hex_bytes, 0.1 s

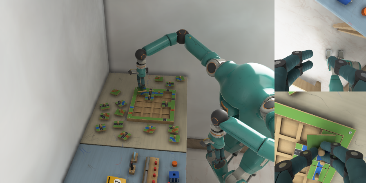R 4 1119 1706, 1 100 0, -23 0 97, 3, tips 0 -12 145, 12 9 147, -12 8 147. L 327 1059 1003, 0 100 -1, -37 1 93, 27, tips 0 23 145, 12 -21 146, -12 -21 146. Base. Camera 1199, -1 56 83, 100 2 0

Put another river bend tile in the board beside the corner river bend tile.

81B79083A8017FD8C3FFF800800800800800800800800800800800800800800800C88800800800800800800800800800800800800
